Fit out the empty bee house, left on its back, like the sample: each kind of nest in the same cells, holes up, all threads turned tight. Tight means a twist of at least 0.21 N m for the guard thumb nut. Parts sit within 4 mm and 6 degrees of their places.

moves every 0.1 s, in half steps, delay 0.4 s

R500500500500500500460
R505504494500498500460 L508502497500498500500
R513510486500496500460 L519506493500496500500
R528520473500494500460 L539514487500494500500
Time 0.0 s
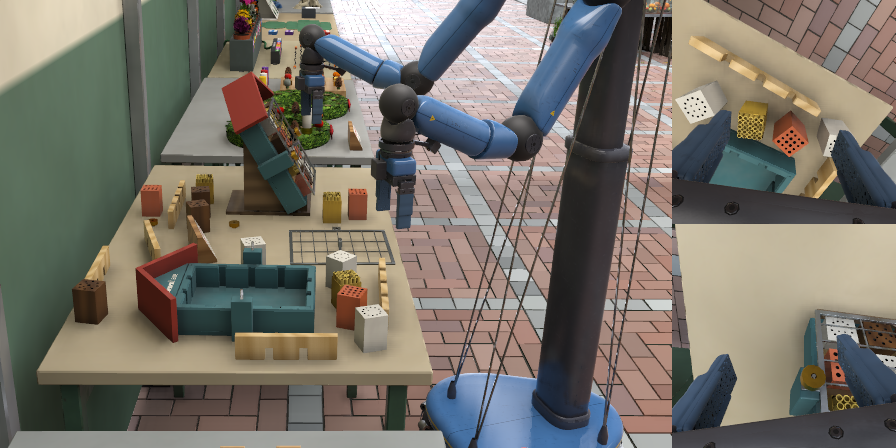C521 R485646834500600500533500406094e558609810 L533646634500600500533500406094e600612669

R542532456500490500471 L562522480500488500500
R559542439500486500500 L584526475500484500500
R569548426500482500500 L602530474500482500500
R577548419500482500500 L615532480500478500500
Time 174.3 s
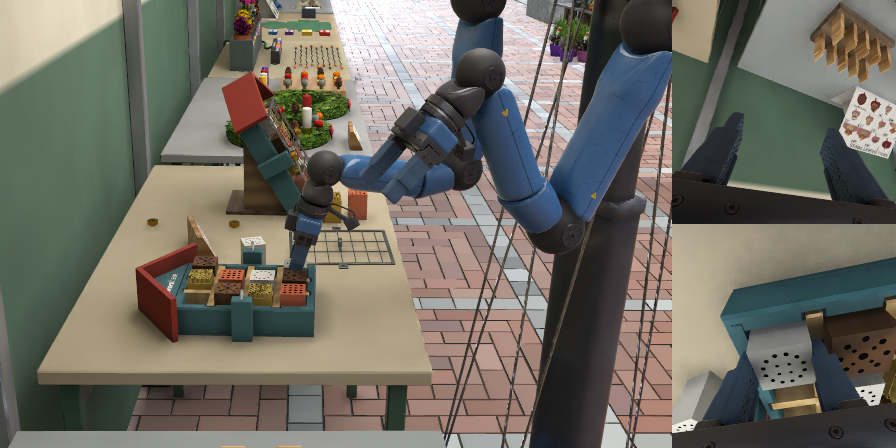C521 R483681647474596500501501400048e571632678 L519599541435571473539500408072e597624573

R500502500500502500506
R500502500500500500500
hold
hold
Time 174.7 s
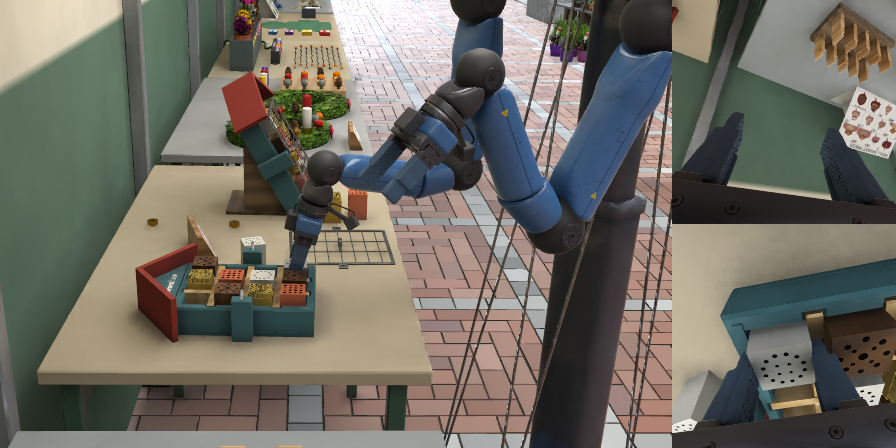C521 R483681647474596500501500400048e572632678 L519599541435571473539500408072e597624573

hold
R500496500
R502488501
R500476500
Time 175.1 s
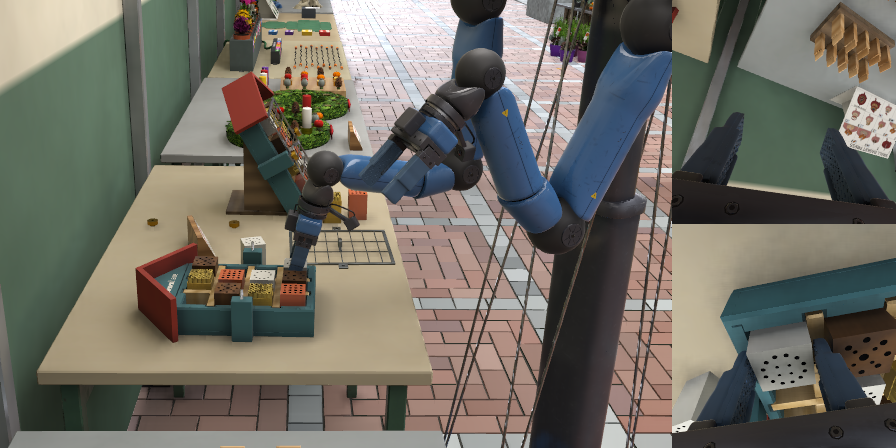C521 R483681647474596500501500400054e572632678 L519599541435571473539500408072e597624573

R498458504500498500500
R493442510500498500516
R485438524500494500500
R473444540500490500500
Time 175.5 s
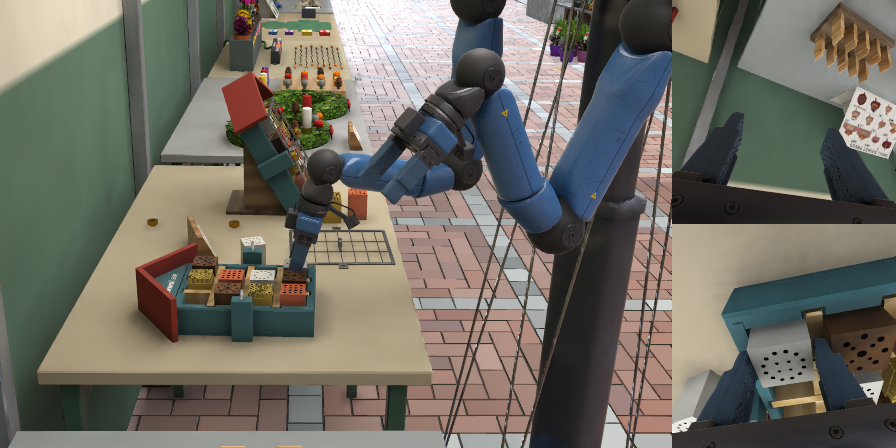C521 R483679647474596500501500400054e571632678 L519599541435571473539500408072e597624573

R455462563500484500500
R445480580500480500500
R441492590501478498500
R439500589501478498500
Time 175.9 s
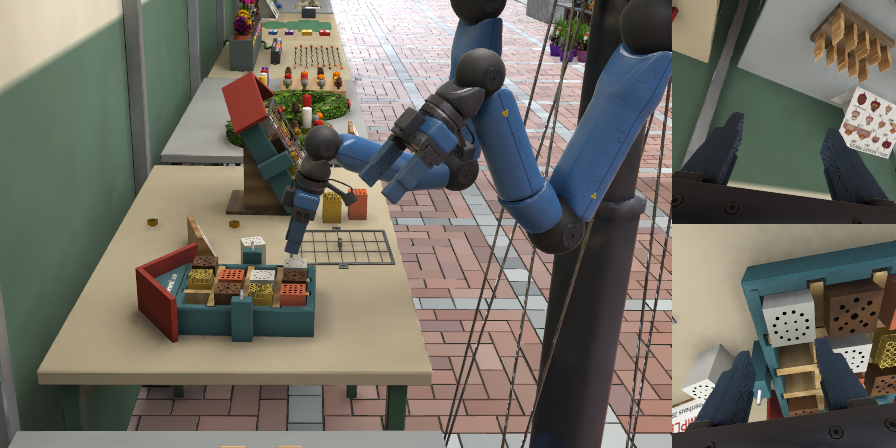C521 R480667651473596499505500400064e569632677 L519599541435571473539500408072e597624573

R446512579500480500500
R456526566501484503500
R471538544502490501500
R485544524500494500500
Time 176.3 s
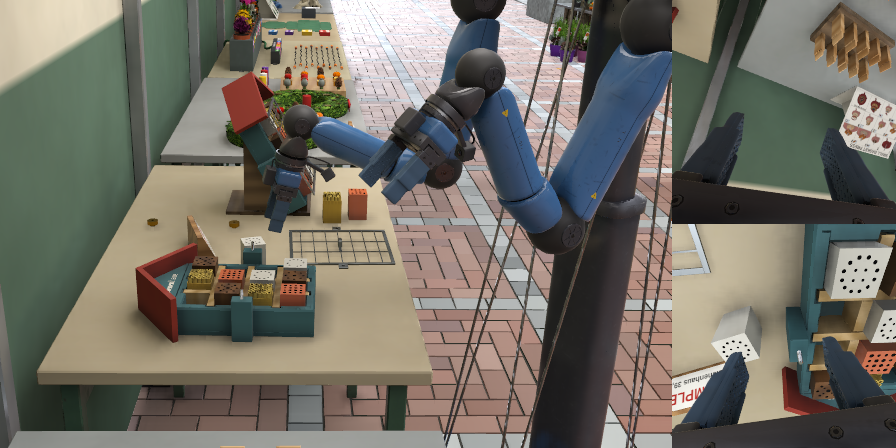C521 R466663671475597494523499403070e557630678 L519599541435571473538500408072e597624573

R494538508
R499526502
R500512500502500501500
hold
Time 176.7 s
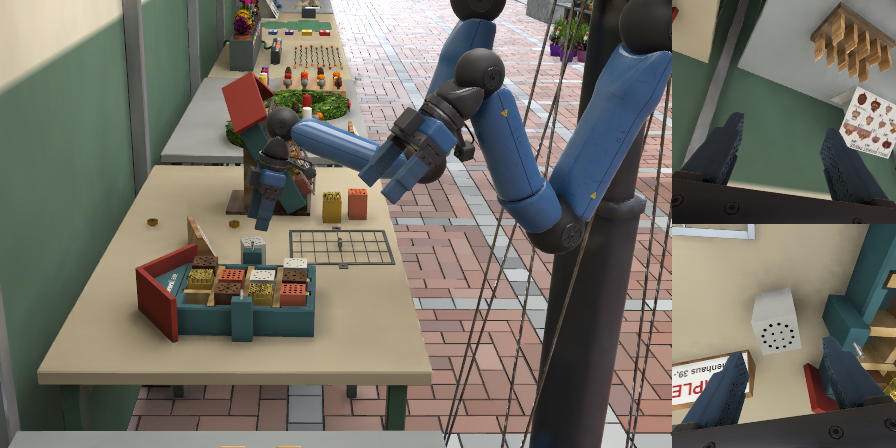C521 R459670681476597491531499405070e552629680 L518599541435571473538500408072e597624573

hold
R500506500500500500491
R496516498
R493528497
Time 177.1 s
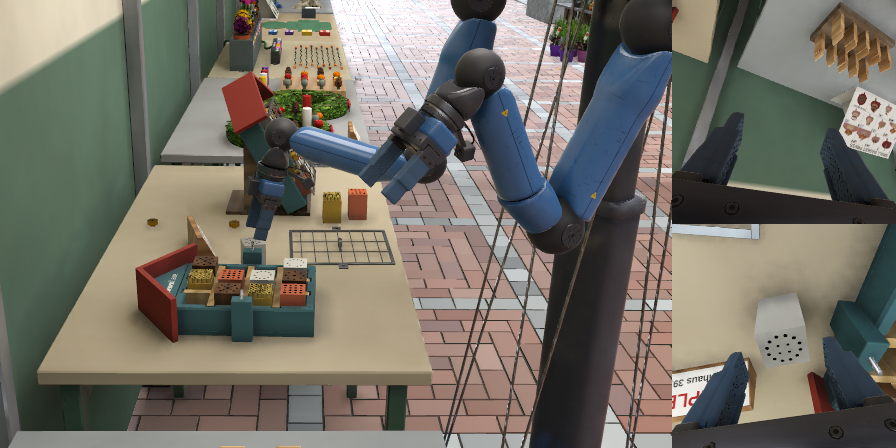C521 R459675682475597491532500405070e552629680 L519599541435571473539500408072e597624573

R491534496
R492528498
R496518500
R500510500
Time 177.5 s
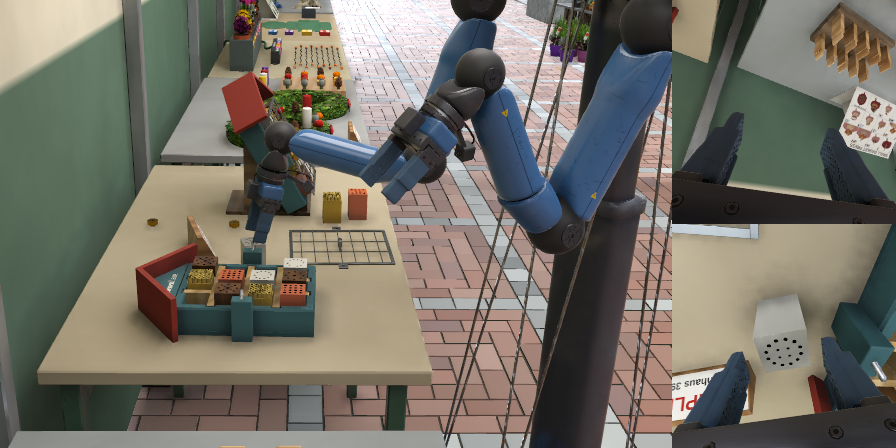C521 R458678682475597491532500405061e552629680 L519599541435571473539500408072e597624573

R500504500500502500460
R500502500500502500460
R500502500500500500460
R501502498500500500460
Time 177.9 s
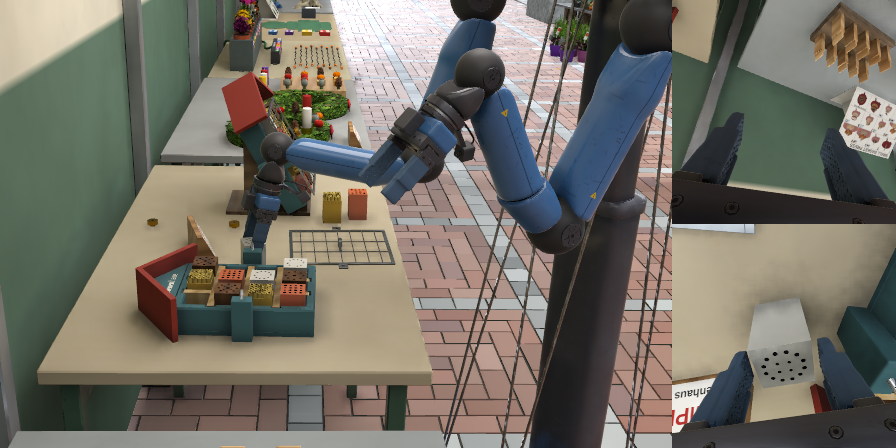C521 R457683681475597491532500405061e551629680 L518599541435571473539500408072e597624573

R501502498500500500490
R500502500500500500490
R500502500500500500490
hold
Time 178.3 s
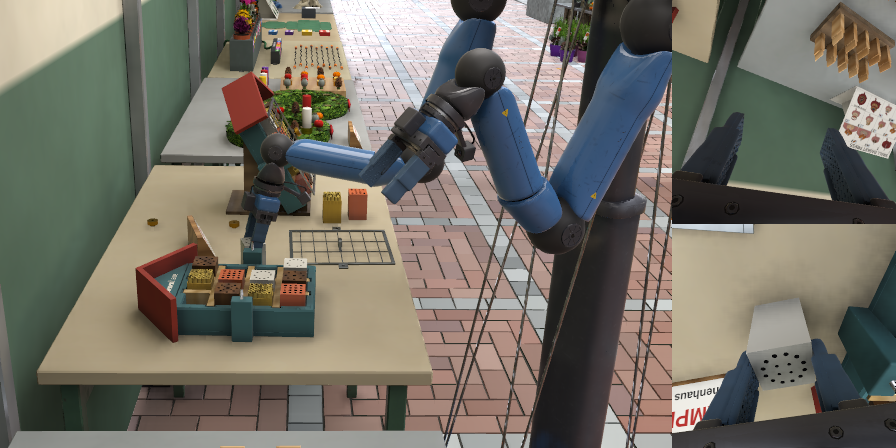C521 R457684681475597492531500405048e551629680 L519599541435571473539500408072e597624573

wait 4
R501490498
R501476498
R498450499
R500426500
R500408496
R496402485500502500500
